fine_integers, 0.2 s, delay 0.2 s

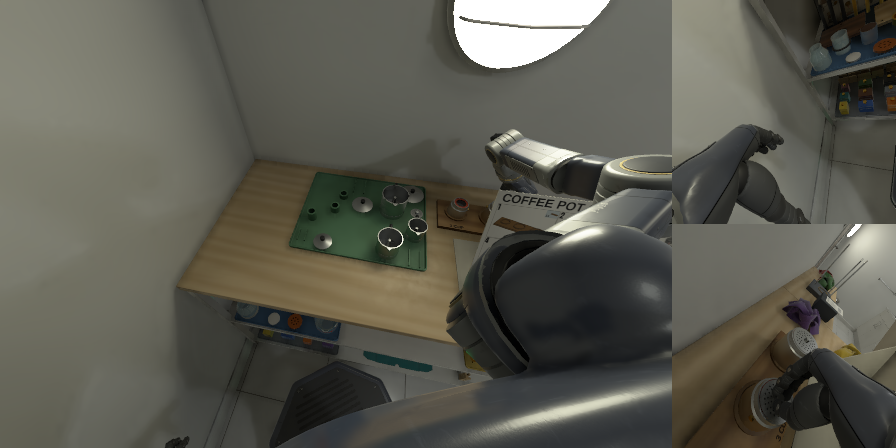R 343 -723 894, 1 0 -100, -52 -86 0, 2, tips 15 38 124, 24 54 125, 6 56 125, -10 43 56, -22 42 50. L 140 363 601, 0 0 -100, -100 -10 0, 96, tips 15 12 123, 21 -106 124, 4 -106 125, -13 -107 122, -28 -104 102. Base. Camera 99 -32 1459, 55 -25 -80, -41 -91 0
34291,-72289,89368,30261,-8398,153,187,1478,3813,12418,2358,5381,12542,582,5619,12497,-993,4289,5554,-2169,4158,5049,14025,36268,60146,23271,-21089,58,9600,1502,1199,12308,2111,-10566,12423,400,-10620,12530,-1256,-10690,12154,-2816,-10437,10223,0,0,0

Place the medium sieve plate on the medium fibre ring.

34552,-72706,89275,30266,-8432,106,0,1530,5129,11976,2261,4791,12354,609,4896,12154,-1026,4232,5574,-2100,4081,5101,14003,36258,60157,23278,-21095,73,9600,1501,1197,12309,2112,-10565,12424,400,-10619,12530,-1257,-10691,12154,-2816,-10436,10223,2,1,1
